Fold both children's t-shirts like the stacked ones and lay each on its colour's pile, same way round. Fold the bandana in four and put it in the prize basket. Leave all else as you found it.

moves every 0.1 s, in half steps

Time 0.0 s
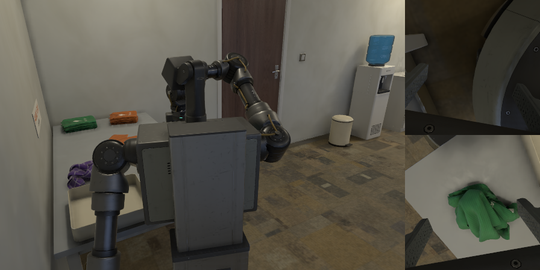C521 R476609510500600500401500483110e532538536 L424793440498600509600502495110e424673392

hold
E492499
E473497
E443493
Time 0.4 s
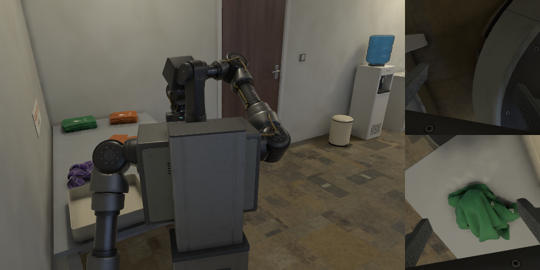C521 R476609510500600500401500483110e532538536 L424793440498600509600502495110e424673392

E410489
E380485
E357482
E343480
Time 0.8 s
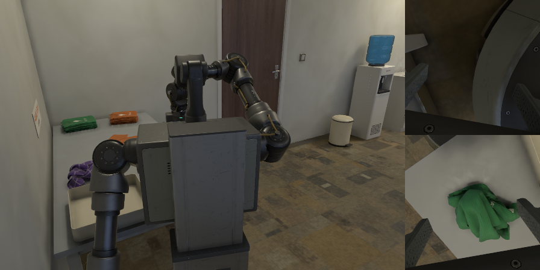C521 R476609510500600500401500483110e532538536 L424793440498600509600502495110e424673392

E337480
E340480
E353482
E376485
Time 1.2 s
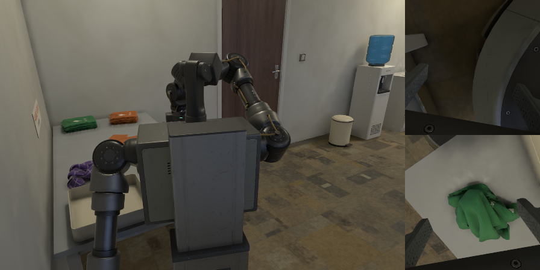C521 R476609510500600500401500483110e532538536 L424793440498600509600502495110e424673392

E406488
E441493
hold
hold
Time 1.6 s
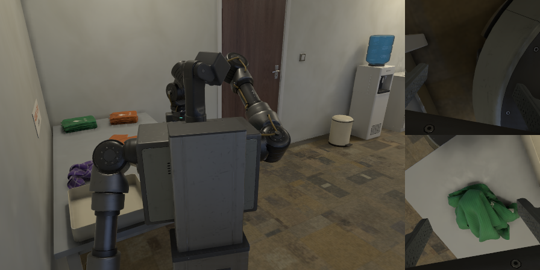C521 R476609510500600500401500483110e532538536 L424793440498600509600502495110e424673392

hold
hold
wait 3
B496500505
B487500516
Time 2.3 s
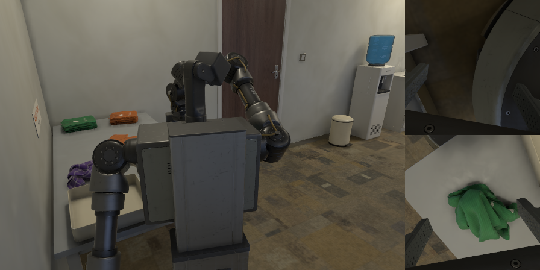C521 R476609510500600500401500483110e532538536 L424793440498600509600502496110e424673392

B476499531
B465499544
R499498493 L500500497 B456498555
B448497565
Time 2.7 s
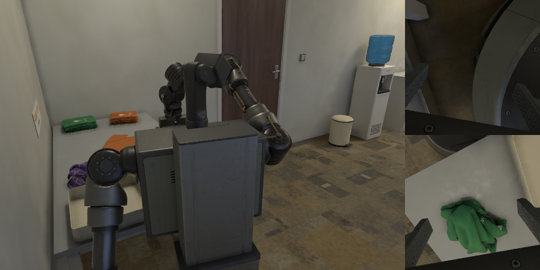C521 R470610495500600500404500472110e523538526 L427793419497600509600502507110e432673371

R500498497 L500500497 B443496573
B438496577
B437496577
R502500499 B436495578
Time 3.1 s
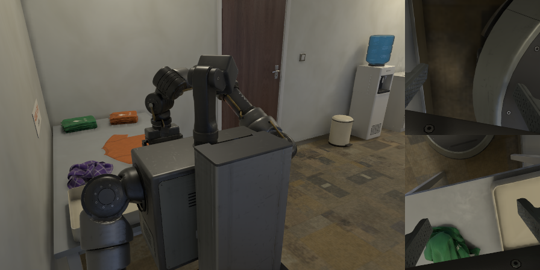C521 R464609463500600500412500452110e508538506 L438793380496600508596502528110e454673334

B440496575
B444496569
B450497562
B459498551
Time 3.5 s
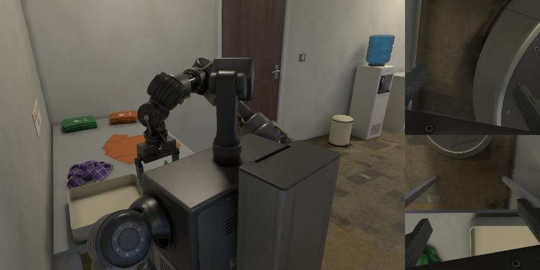C521 R464609436500600500423500436110e499538484 L455793349494600507589502546110e482673305

R501500504 B469498538
B478499527
B489499512
L498500502
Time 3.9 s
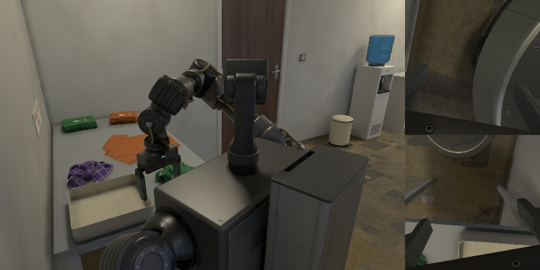C521 R468609421500600500430500429110e498538474 L467793334493600507584502555110e495673295

R499502504
hold
hold
hold
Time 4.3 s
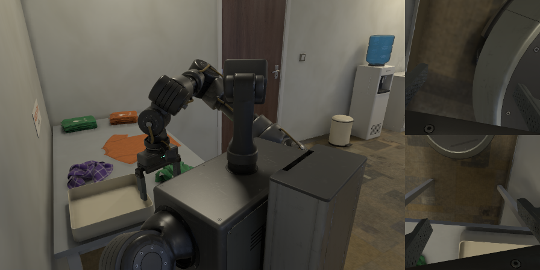C521 R467609421500600500430500429110e498538475 L466793334493600506584502555110e494673295

hold
R500500502
hold
hold
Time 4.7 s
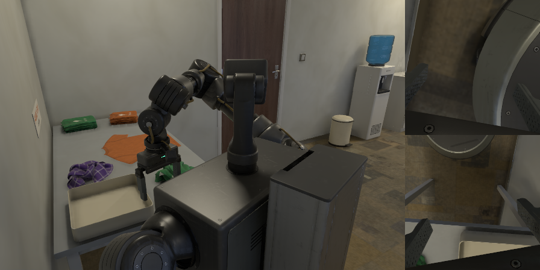C521 R468609421500600500430500429110e498538475 L467793334493600506584502555110e494673295

B500500500
B500500498
B500500493
B500500486
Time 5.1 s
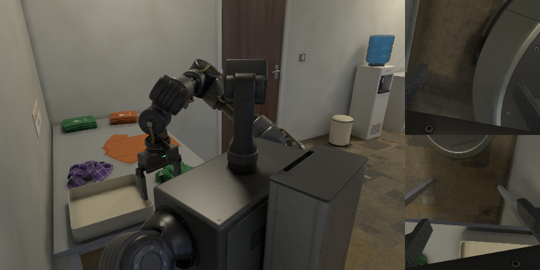C521 R468609422500600500429500429110e498538475 L466793334493600507584502554110e494673295

B500500479
B500500473
B500500468
B500500462
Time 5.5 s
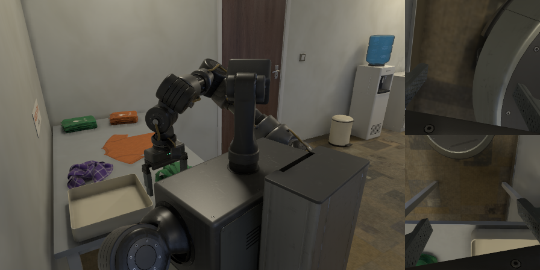C521 R472609427500600500424500435110e506538477 L463793340494600507588502547110e489673298

B500500456
R502500501 B500500451
L501500502 B500500445
B500500441
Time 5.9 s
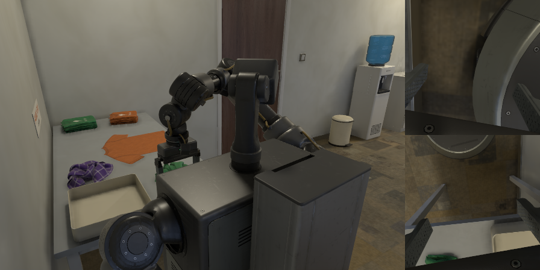C521 R481609435500600500415500447110e521538479 L460793350495600508594502533110e479673304

B499500436
B499500431
B500500428
B500500424
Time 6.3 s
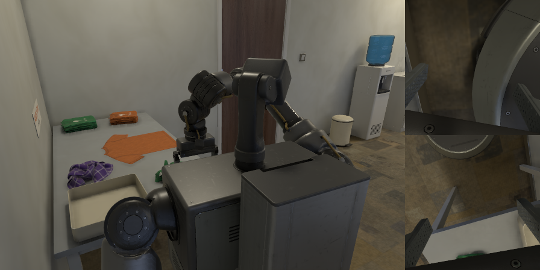C521 R495609443500600500406500465110e542538479 L457793364497600509599502514110e467673315

L498500501 B500500421
B499500418
B500500416
B500500414
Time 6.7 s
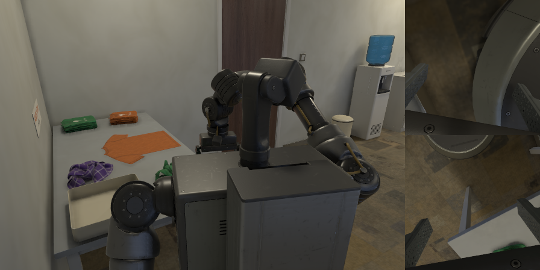C521 R510609448500600500401500485110e567538472 L457793379499600509600502493110e455673331

B500500412
R502500501 B499500412
B499500409
B500500409
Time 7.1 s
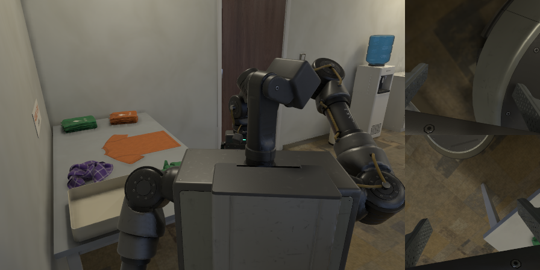C521 R533609450500600500401500514110e591538459 L462793399501600509594502465110e448673351

B500500409
B500500410
B499500411
B499500414
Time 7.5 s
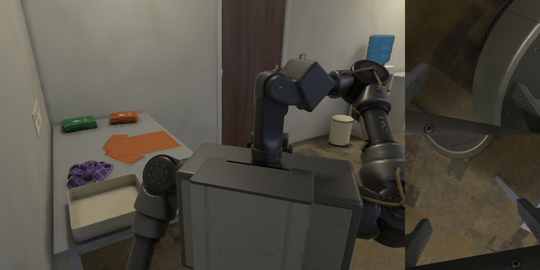C521 R553609446500600500408500539110e612538440 L471793415503600509582502442110e445673372

B500500416
B500500417
B500500421
B500499424
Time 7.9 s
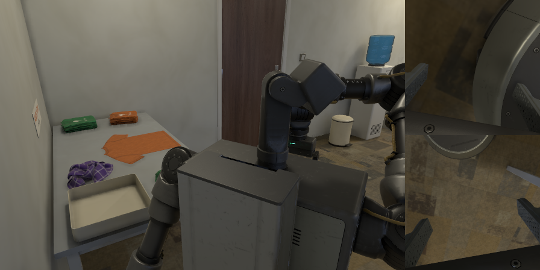C521 R570609438500600500420500560110e626538418 L484793428505600508566502425110e448673392

B500499429
B499499432
B499499436
R498500500 B500499440
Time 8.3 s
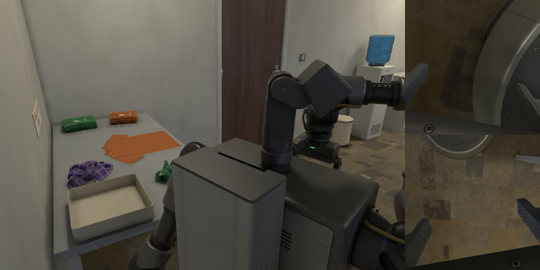C521 R582609429500600500433500574110e634538398 L495793435507600506550502413110e454673408

B500499445
B500499451
B500499456
B500499462
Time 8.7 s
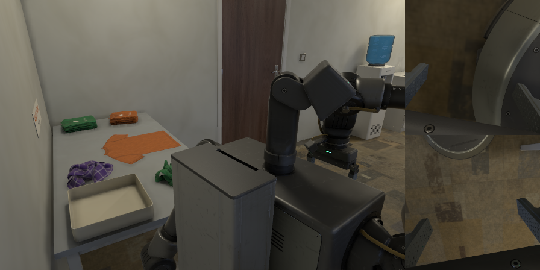C521 R589609422500600500442500582110e636538383 L504793439508600505539502408110e460673418

B499499469
L499500498 B499499474
B500499479
B500499486
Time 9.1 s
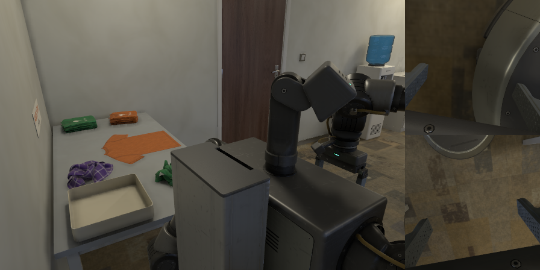C521 R593609416500600500450500586110e637538374 L509793440508600505531502405110e464673424

R501500502 L498500501 B500499493
B502499498
B509499500
B519499502
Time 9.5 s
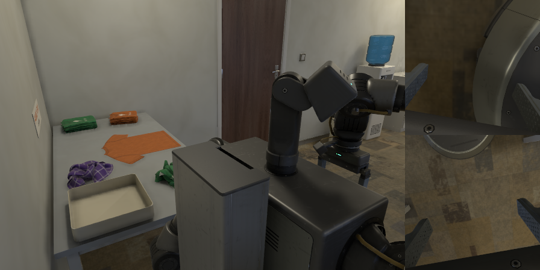C521 R595609416500600500451500587110e638538373 L512793442508600505529502404110e466673425

B531500504
B541500509
B549500509
B557501508
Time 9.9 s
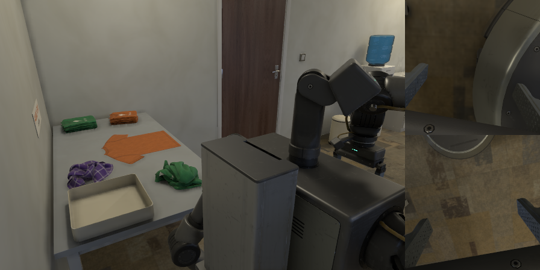C521 R611609425500600500451500587110e652538379 L528793451508600505529502404110e480673434

B563501508
B567501507
B569501505
B571502505
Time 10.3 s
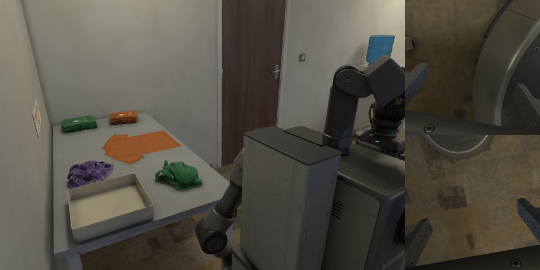C521 R633609437500600500451500587110e676538393 L549793463508600505529502404110e504673447

B570502504
B568502502
B564502500
B559502499
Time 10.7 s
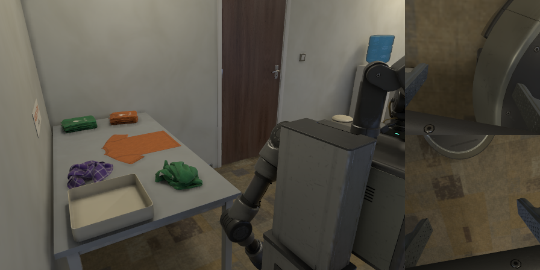C521 R657610452500600500450500587110e700538409 L573793476508600505530502405110e528673460

B551501498
B542501497
B534501497
B523501498
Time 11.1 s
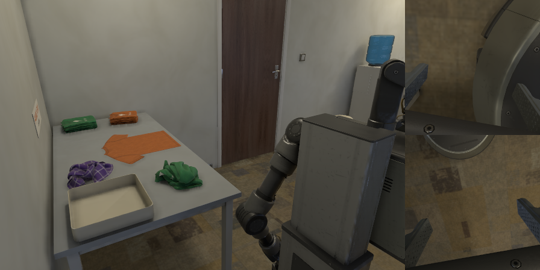C521 R674610462500600500450500587110e716538418 L590793486508600505530502405110e544673469

B512501498
B504501500
B505501505
B510501512
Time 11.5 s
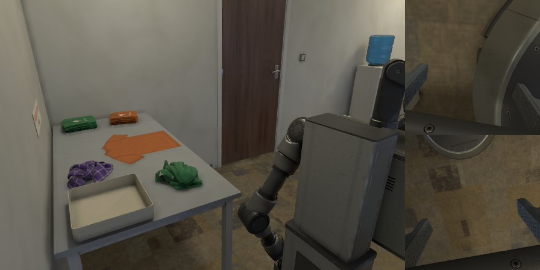C521 R675609463500600500450500587110e719538420 L592793487508600505530502405110e547673471

B517501518
B522502522
B528502527
R498500501 B534502531
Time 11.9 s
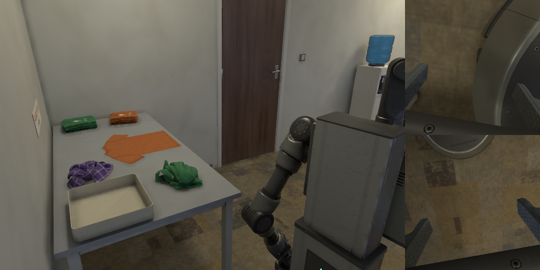C521 R680609474500600500443500582110e726538432 L595793491508600506538502408110e551673471

B539502534
L500500500 B543502541
B547503547
B553503553
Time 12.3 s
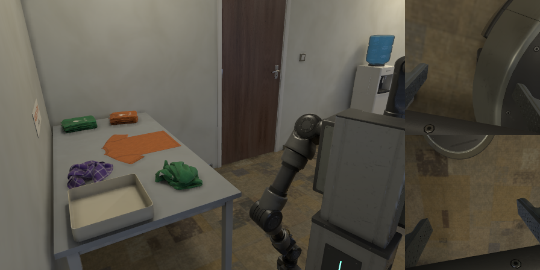C521 R687609490500600500434500575110e738538456 L600793498507600506548502413110e559673473

B556503555
B560504558
B564504565
B567504566
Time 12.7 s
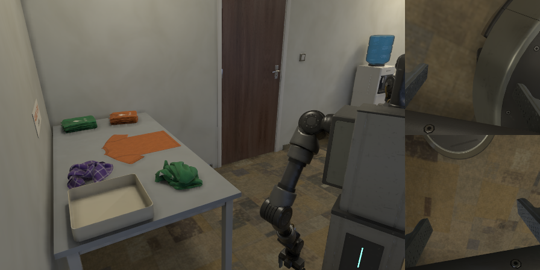C521 R694610521500600500420500560110e749538493 L607793510505600508565502424110e570673477

L500500500 B569505568
B572505573
B573505574
B576505575
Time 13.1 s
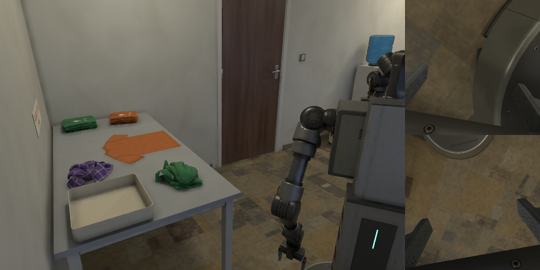C521 R694609554500600500409500542110e754538538 L611793525504600509580502440110e583673485

R498500502 B576506577
B577506578
B578506579
B578506577
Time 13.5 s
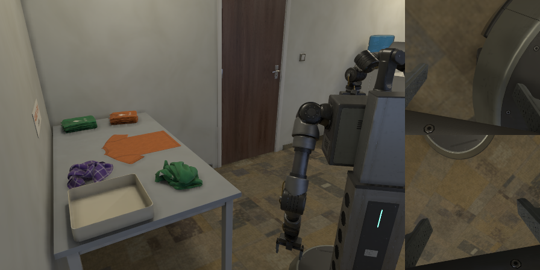C521 R686609589500600500402500519110e748538588 L612793542502600509592502460110e594673495

B576506577
B575506575
B575505574
B573505572
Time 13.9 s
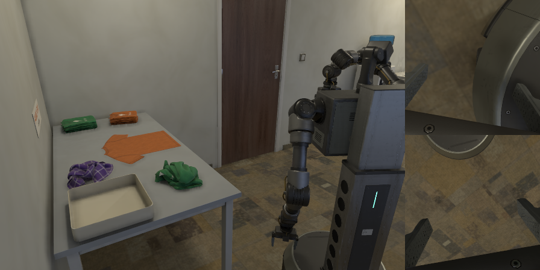C521 R670609620500600500400500497110e731538633 L610793558500600509598502482110e602673508

B571505571
B567504568
B565504563
B562504561
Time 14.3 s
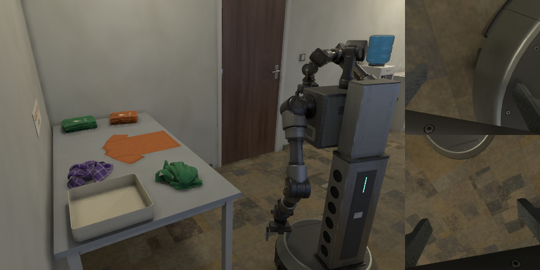C521 R650609645500600500403500476110e707538671 L604793571498600509600502503110e607673522

B558503558
B555503553
B550502549
B546502545
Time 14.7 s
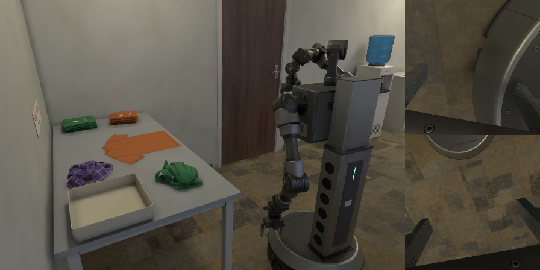C521 R634610660500600500407500462110e682538697 L599793580496600508599502517110e609673533

B540502539
R502498499 L500500500 B536501535
B531501528
B526501524
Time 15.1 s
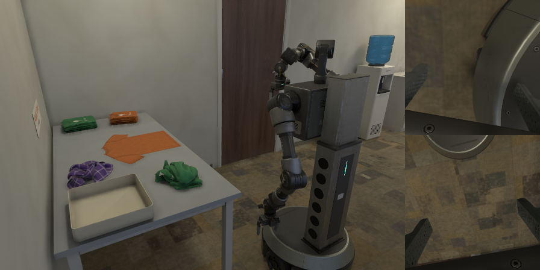C521 R618609670500600500413500451110e664538711 L593793587495600508596502529110e609673541

R502500499 B520500519
L500500500 B514500512
B508500508
hold
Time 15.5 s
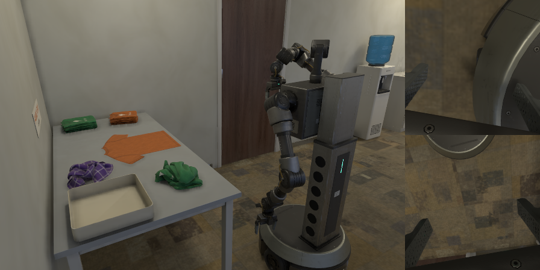C521 R614610673500600500414500449110e657538717 L591793589495600508595502532110e608673544

hold
B500500500
R500496500 L500496500
R501490502e500488500 L500488500e500488500
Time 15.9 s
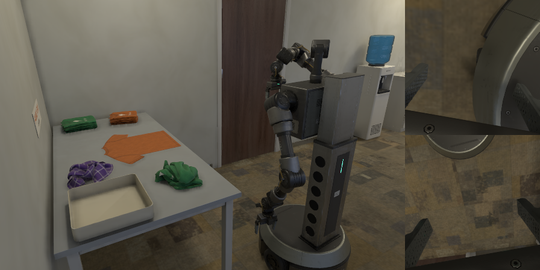C521 R614609673500600500414500449110e657538717 L591793589495600508595502532110e608673544

R500478500e500476500 L500478500e500476500
R502464499e498464501 L500466500e499464503
R500454500e500456500 L500456500e500456500
R500444500e502448499 L500444500e502448495
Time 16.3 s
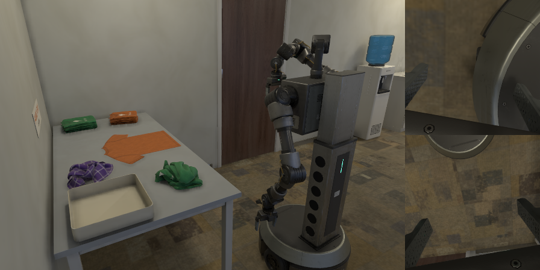C521 R614601673500600500414500449110e657531717 L591785589495600508595502532110e608667544

R500444500e503446497 L500442500e501448493
R500446500e503448497 L500446500e502450495
R500450500e502452499 L500452500e501454497
R500456500e500456500 L500456500e500456500
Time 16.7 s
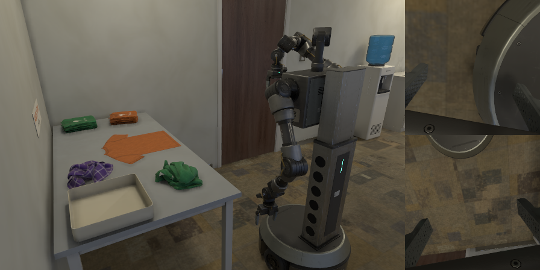C521 R614591673500600500414500449110e657521717 L591774589495600508595502532110e608657543

R500460500e498460501 L500458500e499458503
R500458500e498458501 L500456500e500456500
R500458500e498456501 L500458500e501456502
R502456499e500456500 L500456500e500456500
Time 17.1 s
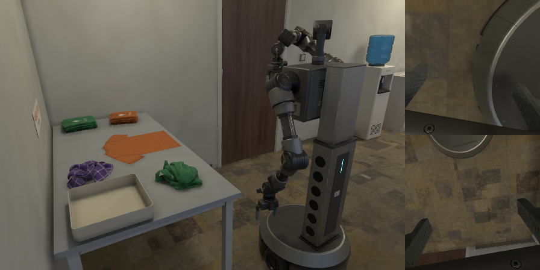C521 R614583673500600500414500449110e657512717 L591766589495600508595502532110e608648543

R502454499e500454500 L500454500e500454500
R500452500e500454500 L500452500e499452498
R500454500e500454500 L502454499e500454500
R500458500e500456500 L500458500e499456503
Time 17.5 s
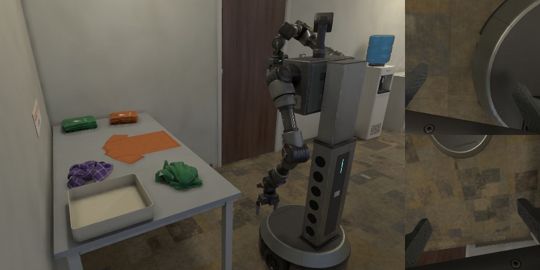C521 R614575673500600500414500449110e657503717 L591758589495600508595502532110e608639543

R500456500e500456500 L500456500e501456502
R500456500e500456500 L500456500e501456502
R500456500e500456500 L500456500e500456500
R500456500e500456500 L500456500e498456501
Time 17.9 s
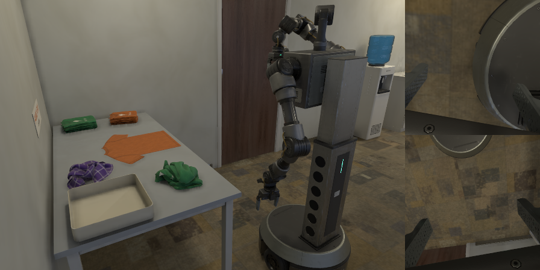C521 R614565673500600500414500449110e657495717 L591748589495600508595502532110e608631543

R500460500e499458503 L500460500e497458503
R500468500e495464504 L500470500e498462510
R500482500e495478504 L500482500e498476510
hold
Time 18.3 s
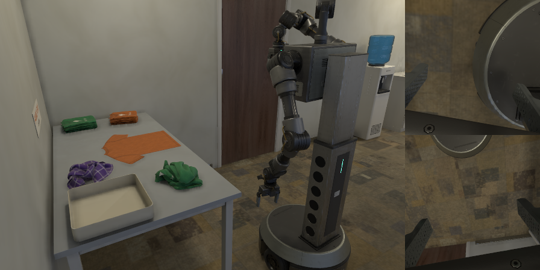C521 R614560673500600500414500449110e656488717 L591743589495600508595502532110e608623545

hold
L500498500
hold
hold
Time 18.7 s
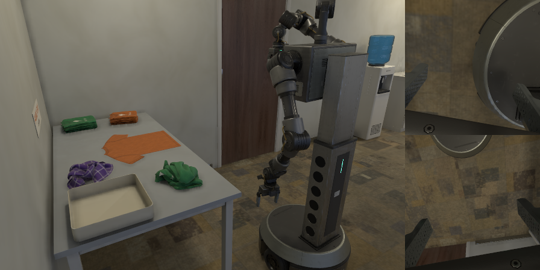C521 R614560673500600500414500449110e656488717 L591743589495600508595502532110e608623544

R501498502
Le479498492
Le451498487
Le431498487
